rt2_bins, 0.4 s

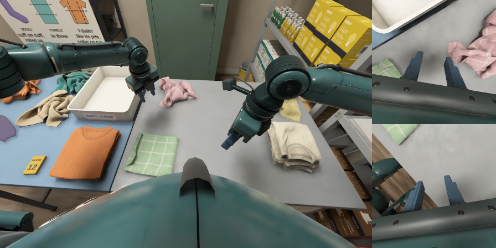R 346 -106 991, -1 26 -96, 87 -47 -13, 40. L 586 189 932, 19 5 -98, 74 -66 11, 42. Base. Head 3 51. Camera 105 4 1351, 63 3 -78, 5 -100 0

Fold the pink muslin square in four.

0 128 128 128 128 128 128 162 152 117 100 138 122 126 166 128 128 128 128 128
